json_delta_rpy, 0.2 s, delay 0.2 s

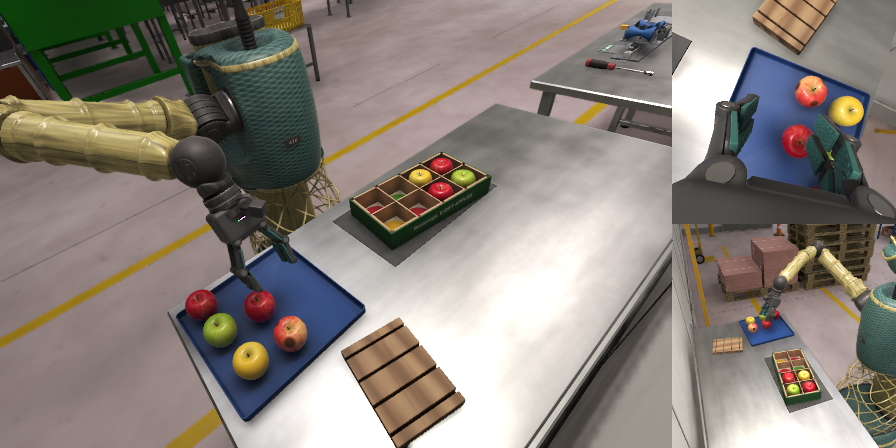R 714 -314 123, 43 11 -90, 23 -97 -1, 72. Camera 1171 -386 599, -67 33 -67, 55 82 -14

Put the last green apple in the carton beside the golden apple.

{"arm": {"position": {"x": 0.2, "y": -45.2, "z": -6.4}, "rotation": {"roll": 0.0, "pitch": 0.1, "yaw": -2.8}}}
